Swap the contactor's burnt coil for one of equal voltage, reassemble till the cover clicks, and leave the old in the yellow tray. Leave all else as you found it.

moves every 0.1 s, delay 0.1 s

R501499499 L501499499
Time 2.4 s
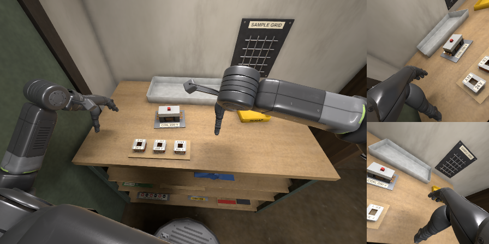C548 R530594338500600500530500595096t515488623i521606624m504606625r487607622l472604602e597555289 L422610354500600500470500405096t515512623i521394624m504394625r487393622l472396602e388606273

B501497500
B503490499
B505481497
B508471495
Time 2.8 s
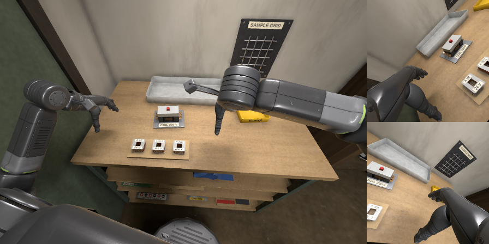C548 R530594338501600500530500595096t515488623i521606624m504606625r487607622l472604602e598555289 L423611354501600500470500405096t515512623i521394624m504394625r487393622l472396602e389606273

B511462494
B513454493
B515448492
B516443491
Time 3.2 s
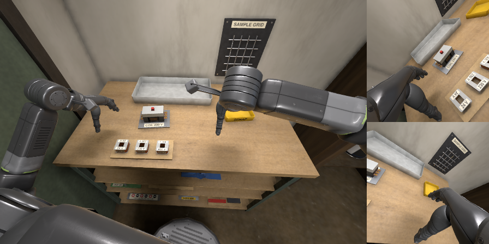C548 R531594338500600500530500595096t515488623i521606624m504606625r487607622l472604602e595555288 L423610354500600500470500405096t515512623i521394624m504394625r487393622l472396602e385606273

B517439491
B518435490
B518435490
B518435490
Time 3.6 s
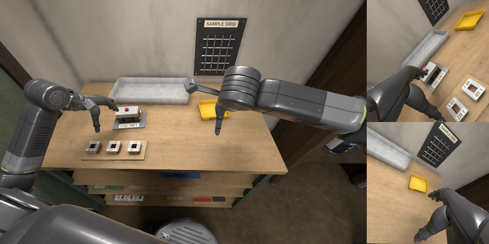C548 R530594338500600500530500595096t515488623i521606624m504606625r487607622l472604602e594555289 L422610354500600500470500405096t515512623i521394624m504394625r487393622l472396602e384606273

B518436490
B517440490
B516444491
B514450492
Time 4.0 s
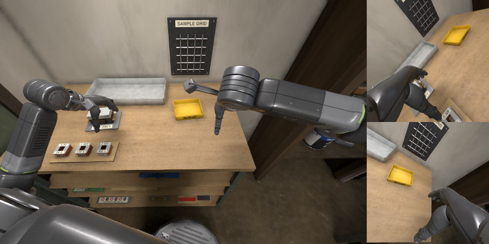C548 R529594338500600500530500595096t515488623i521606624m504606625r487607622l472604602e596555289 L422610354500600500470500405096t515512623i521394624m504394625r487393622l472396602e387606273

B512458494
B510465495
B508473496
B505483497
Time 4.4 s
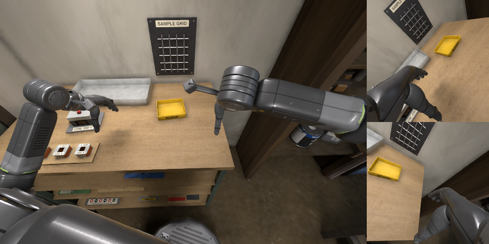C548 R529594338500600500530500595096t515488623i521606624m504606625r487607622l472604602e594555289 L421610354500600500470500405096t515512623i521394624m504394625r487393622l472396602e385606273

B502493499
hold
hold
hold
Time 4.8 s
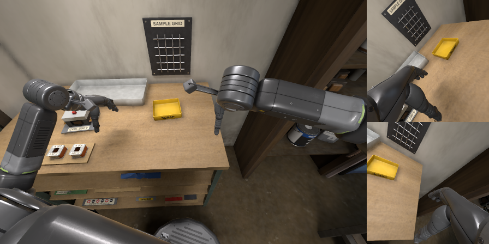C548 R529594338500600500530500595096t515488623i521606624m504606625r487607622l472604602e597555289 L422610354500600500470500405096t515512623i521394624m504394625r487393622l472396602e387606273

hold
hold
hold
hold
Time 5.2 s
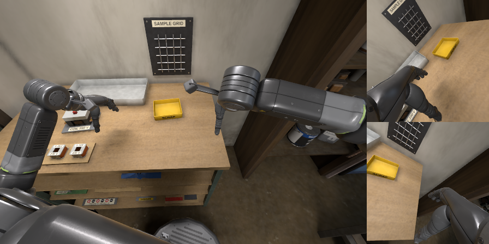C548 R530594338500600500530500595096t515488623i521606624m504606625r487607622l472604602e597555289 L422610354500600500470500405096t515512623i521394624m504394625r487393622l472396602e388606273

hold
hold
Lr500501500
Li501500500m501500500r500518501l500505503
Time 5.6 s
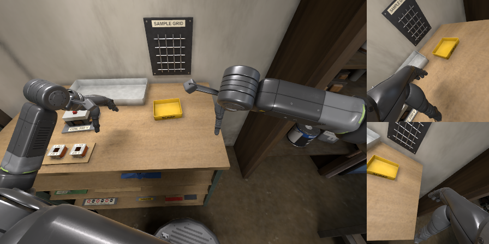C548 R530594338500600500530500595096t515488623i521606624m504606625r487607622l472604602e597555289 L422610354500600500470500405096t515512623i521394624m504394625r487393622l472396602e388606273

Li502500500r501547490l503533506
Lm502500500r502563461l507560489
Li502500500r502545449l507558460
Lr501519457l502531454
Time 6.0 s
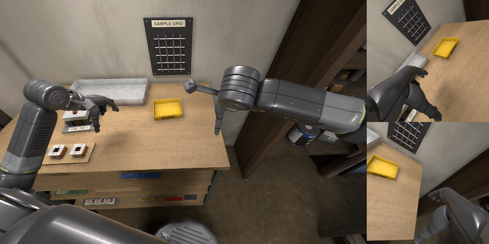C548 R530594338500600500530500595096t515488623i521606624m504606625r487607622l472604602e597555289 L422610354500600500470500405096t515512623i523395624m506394625r489452599l477444602e388606273

Ll501507471
Lr501500494l500499489
Lt500499500i500501500m500501500r501500497l501499495
L495498502500499500500l500499497
